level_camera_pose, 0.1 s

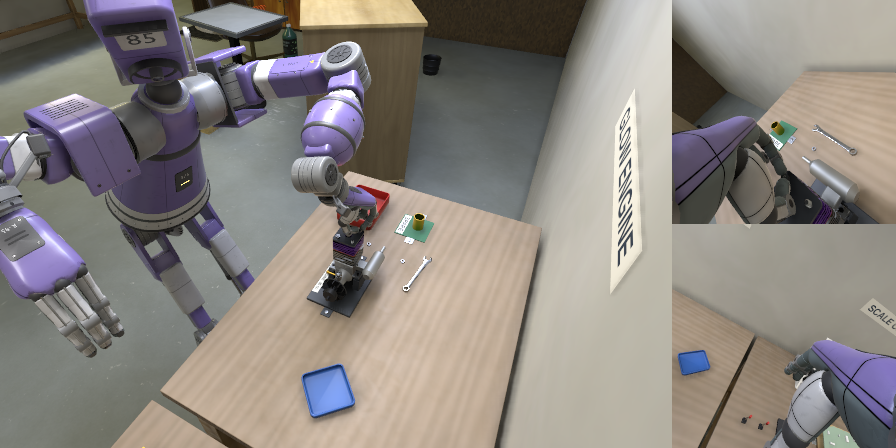R -312 411 299, 0 100 0, 79 0 -61, 96, tips 15 -12 123, 21 106 124, 4 106 125, -13 107 122. L 47 637 669, -1 100 -1, -77 -1 -63, 0, tips 17 -36 105, 19 -56 108, 7 -45 62, -10 -43 56. Base. Camera 796, 0 68 74, 100 1 0
R422603325500600500579500439096t500500500i500500500m500500500r500500500 L512659417499600499423499437000t500500500i500500500m500500500r500500500 B500500500

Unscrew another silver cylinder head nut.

L512659417500600499451499413000t502492496i501508495m500501501
